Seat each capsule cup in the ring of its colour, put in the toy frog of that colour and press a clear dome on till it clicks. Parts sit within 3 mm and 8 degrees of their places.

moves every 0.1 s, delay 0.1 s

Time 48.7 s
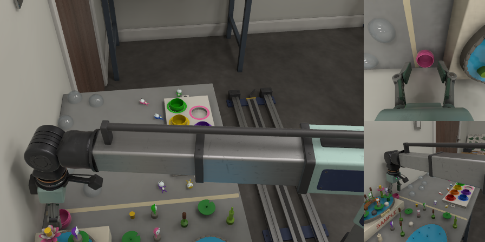C546 R427707373486599499510501401062e460649371

R501514498
R501509499
R500505500
hold
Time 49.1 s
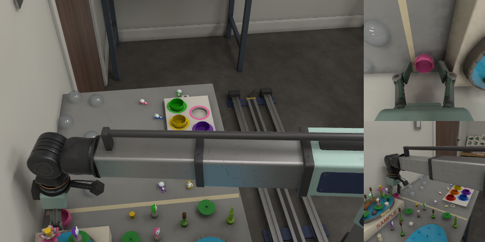C546 R427711372486599499510501401062e460653370

R500500500500500500475
R500500500
hold
hold
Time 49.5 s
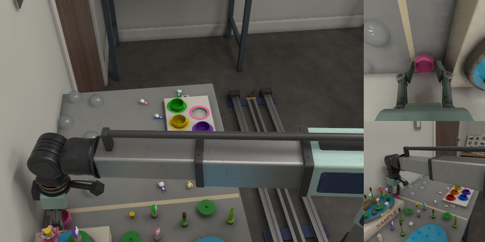C546 R427711372486599499510500401046e460653370

hold
hold
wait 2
R503487503
R508475509
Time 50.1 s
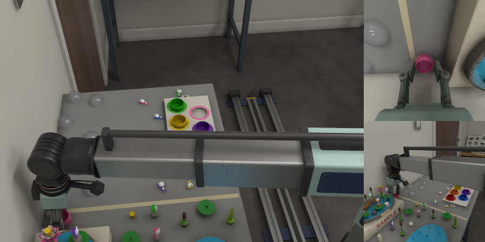C546 R427711372486599499510500401043e460653370

R522469524
R537475538
R548485550
R554492556
